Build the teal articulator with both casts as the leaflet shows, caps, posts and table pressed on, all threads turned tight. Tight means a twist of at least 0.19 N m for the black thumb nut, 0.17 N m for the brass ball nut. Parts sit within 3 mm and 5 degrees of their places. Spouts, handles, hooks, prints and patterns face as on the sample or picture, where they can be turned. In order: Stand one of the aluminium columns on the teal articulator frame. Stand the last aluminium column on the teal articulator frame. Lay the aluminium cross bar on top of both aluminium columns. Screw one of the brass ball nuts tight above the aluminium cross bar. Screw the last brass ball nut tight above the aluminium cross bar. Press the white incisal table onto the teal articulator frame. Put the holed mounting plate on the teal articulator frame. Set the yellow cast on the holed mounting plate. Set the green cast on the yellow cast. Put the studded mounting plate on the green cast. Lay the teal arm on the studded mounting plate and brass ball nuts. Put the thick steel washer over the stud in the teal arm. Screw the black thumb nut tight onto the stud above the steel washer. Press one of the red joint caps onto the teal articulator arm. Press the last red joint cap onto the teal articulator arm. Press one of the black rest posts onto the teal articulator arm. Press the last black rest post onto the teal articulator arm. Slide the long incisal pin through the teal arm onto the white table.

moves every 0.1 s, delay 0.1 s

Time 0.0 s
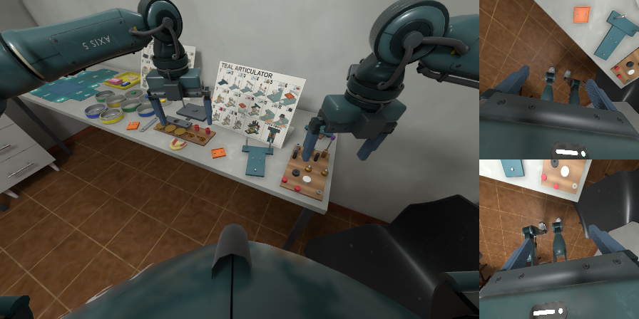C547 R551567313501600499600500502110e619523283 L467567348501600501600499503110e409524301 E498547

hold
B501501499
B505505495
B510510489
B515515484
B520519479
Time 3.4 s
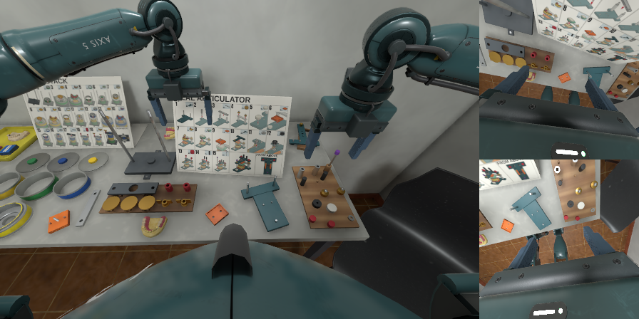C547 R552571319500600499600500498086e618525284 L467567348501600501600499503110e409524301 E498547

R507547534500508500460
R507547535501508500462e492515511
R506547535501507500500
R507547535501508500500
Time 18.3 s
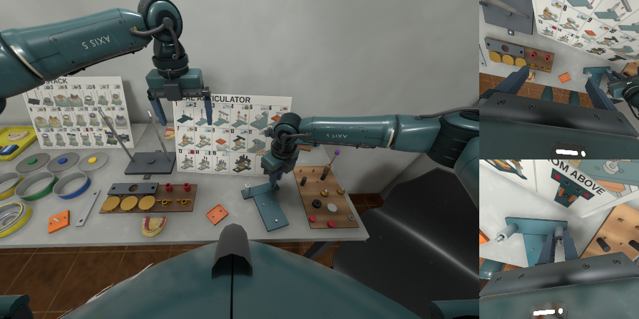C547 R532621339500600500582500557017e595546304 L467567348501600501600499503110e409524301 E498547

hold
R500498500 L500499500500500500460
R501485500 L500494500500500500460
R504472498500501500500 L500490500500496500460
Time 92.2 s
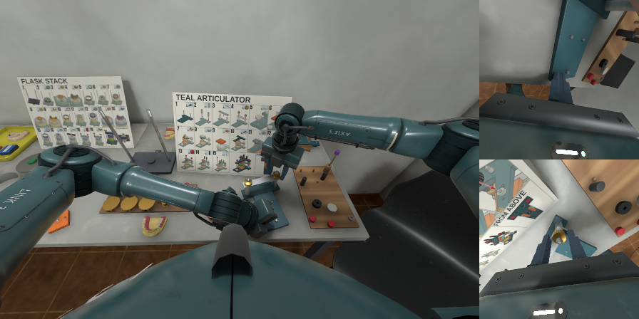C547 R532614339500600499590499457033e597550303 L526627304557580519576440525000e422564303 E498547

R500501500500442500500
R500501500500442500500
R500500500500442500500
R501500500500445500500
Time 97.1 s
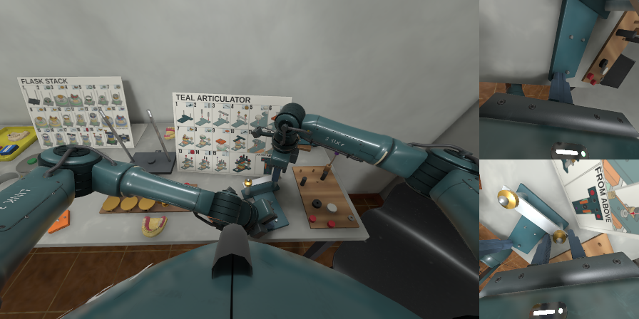C547 R532614339500600500533500594033e596563299 L526627304557580519576440525000e422564303 E498547

R500501500500496500500
R500501500500477500500
R501500500500456500500
R501500501500444500500
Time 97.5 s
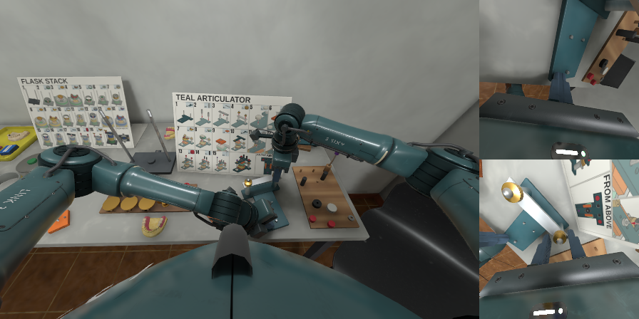C547 R532614339500600500512500599033e596563300 L526627304557580519576440525000e422564303 E498547

R500500500500442500500
R500501500500442500500e501490503
R500501500500442500500
R500500501500442500500
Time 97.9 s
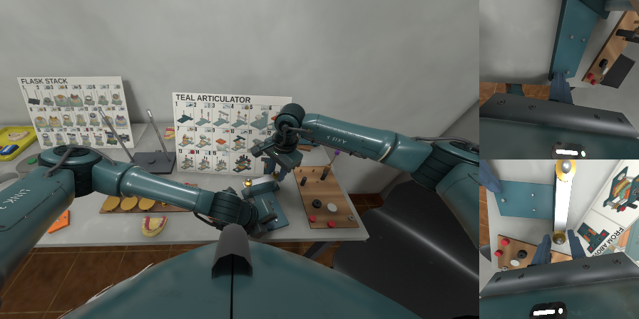C547 R532615339500600500434501575033e596559300 L526627304557580519576440525000e422564303 E498547

R500500501500442500500
R501500501500442500500
R501500500500442500500
R500500500500442500500
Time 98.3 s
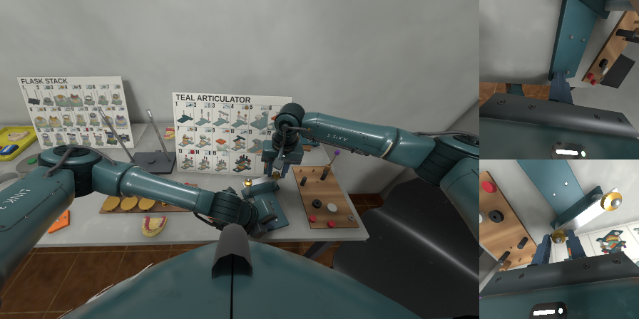C547 R532614339500600499400500501033e597557301 L526627304557580519576440525000e422564303 E498547

R500500500500443500500
R500500500500442501500
R501501500500442501500
R500500501500442500500
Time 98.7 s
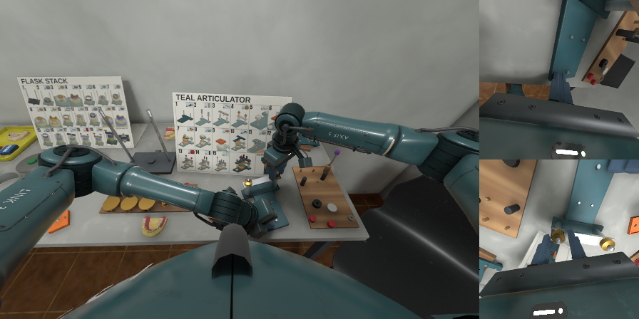C547 R532614339500600499432499427033e597555302 L526627304557580519576440525000e422564303 E498547

R500500501501442500500
R500500500500442500500
R501501500500442500500
R500500501500442500500
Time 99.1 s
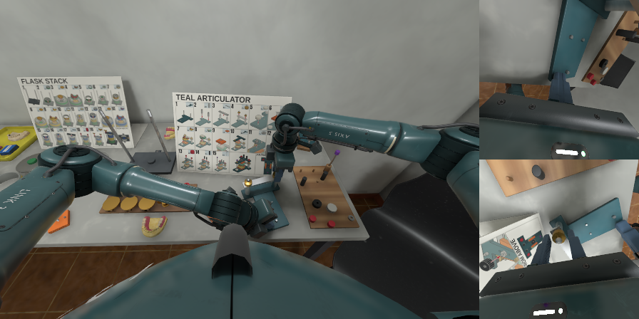C547 R532614339500600499509499400033e597553302 L526627304557580519576440525000e422564303 E498547

R500500500500442500500e499493502
R500500500500442500500
R500500500500443500500
R500500501500442500500
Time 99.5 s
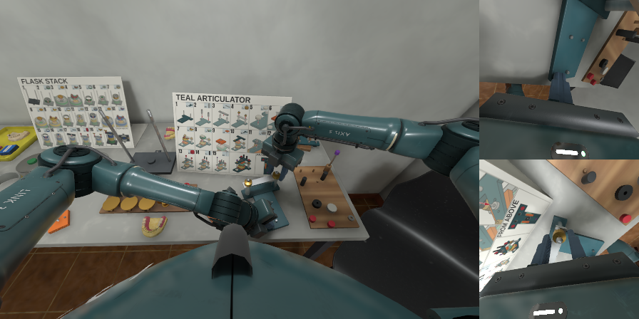C547 R532614339500600499580499439033e597550303 L526627304557580519576440525000e422564303 E498547

R500500501500441500500
R501501500500442500500
R501501500500442500500
R500500500500442500500
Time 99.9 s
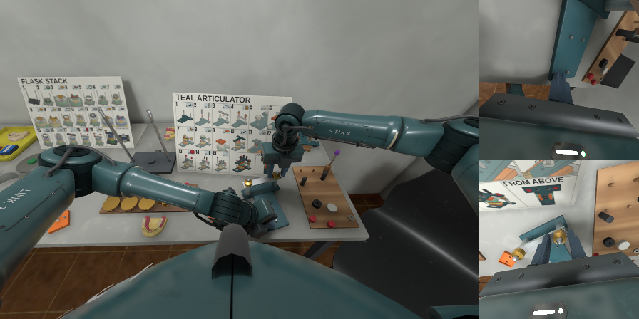C547 R532615339500600499598500519033e597549303 L526627304557580519576440525000e422564303 E498547

R500500500500446500500
R500500500500465500500
R500500501500486500500
R500500501
